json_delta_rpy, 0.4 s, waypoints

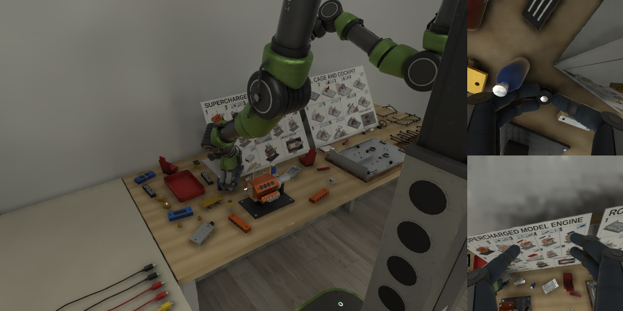R 567 -112 1140, 59 4 -81, -6 -99 -10, 73, tips 0 -46 145, 12 44 147, -12 44 147. L 461 170 785, -6 -6 -100, 50 -86 2, 14, tips 0 17 129, 12 -15 130, -12 -14 131. Base. Camera -310 622 1421, 75 -44 -50, -52 -85 -3

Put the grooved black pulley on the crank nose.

{"right": {"position": {"x": -92.5, "y": 45.7, "z": -78.5}, "rotation": {"roll": -0.7, "pitch": 10.7, "yaw": 8.4}, "thumb": {"thumb_x": 0.0, "thumb_y": -0.3, "thumb_z": 0.0}, "index": {"index_x": 0.0, "index_y": 0.4, "index_z": 0.0}, "middle": {"middle_x": 0.0, "middle_y": 0.4, "middle_z": 0.0}}, "left": {"position": {"x": -11.6, "y": -0.2, "z": 65.8}, "rotation": {"roll": 0.5, "pitch": 0.3, "yaw": 0.3}, "grip": 0.00, "thumb": {"thumb_x": 0.0, "thumb_y": -2.2, "thumb_z": -0.6}, "index": {"index_x": 0.0, "index_y": 2.4, "index_z": -0.7}, "middle": {"middle_x": 0.0, "middle_y": 1.3, "middle_z": -0.4}}, "base": {"forward": 0.1, "left": 0.0, "turn_left": 0.0}}
